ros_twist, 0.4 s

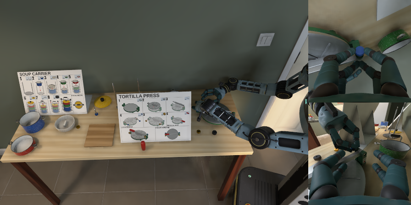R 574 -211 77, 63 75 -18, 77 -64 0, 63, tips 19 -40 131, 19 39 132, -19 40 131, -19 -40 131. L 611 -134 75, 27 -62 -74, 95 5 31, 15, tips 19 16 130, 19 -15 130, -19 -5 131, -19 4 131. Base. Camera 533 838 1080, 26 -65 -71, -94 -33 -4

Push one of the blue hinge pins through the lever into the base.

right_twist: {linear: {x: 0.000, y: 0.000, z: 0.000}, angular: {x: 0.00, y: 0.00, z: 0.00}}
right_gripper: {position: 0.063}
right_thumb: {thumb_x: 0.000, thumb_y: 0.000, thumb_z: 0.000}
right_index: {index_x: 0.000, index_y: 0.000, index_z: 0.000}
right_middle: {middle_x: 0.000, middle_y: 0.000, middle_z: 0.000}
right_ring: {ring_x: 0.000, ring_y: 0.000, ring_z: 0.000}
left_twist: {linear: {x: 0.002, y: -0.019, z: -0.001}, angular: {x: 0.00, y: 0.00, z: 0.00}}
left_gripper: {position: 0.000}
left_thumb: {thumb_x: 0.000, thumb_y: 0.000, thumb_z: 0.000}
left_index: {index_x: 0.000, index_y: 0.000, index_z: 0.000}
left_middle: {middle_x: 0.000, middle_y: 0.000, middle_z: 0.000}
left_ring: {ring_x: 0.000, ring_y: 0.000, ring_z: 0.000}
cmd_vel: {linear: {x: 0.000, y: 0.000}, angular: {z: 0.000}}
